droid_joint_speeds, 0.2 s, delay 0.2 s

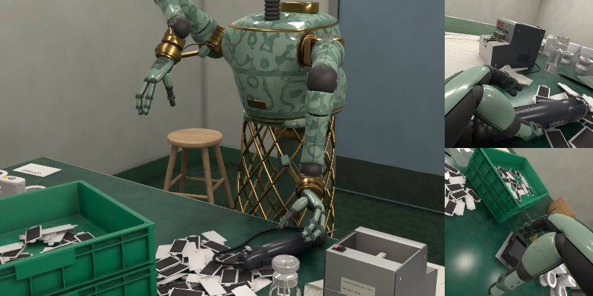R joints 136 12 48 98 95 50 -99, 462 -48 269, 0 0 -100, 100 0 0, 81, tips 13 -10 103, 18 89 104, 3 90 105. L joints 88 27 6 92 4 72 63, 473 340 55, 85 -16 -50, -22 -97 -5, 57, tips 13 -5 105, 18 -74 106, 4 -75 105. Torso joints 684. Camera 1559 1006 617, -75 -59 -29, -62 79 -1

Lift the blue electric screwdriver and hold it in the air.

[0.00, 0.00, 0.00, 0.00, 0.00, 0.00, 0.00, 0.00, 0.000, 0.000, 0.000, 0.000, 0.000, 0.000, 0.000, 0.000, 0.000, -0.28, -0.07, 0.08, -0.36, 0.03, -0.10, 0.03, 0.28, 0.000, 0.000, 0.000, 0.000, 0.000, 0.000, 0.000, 0.000, 0.000, 0.000]
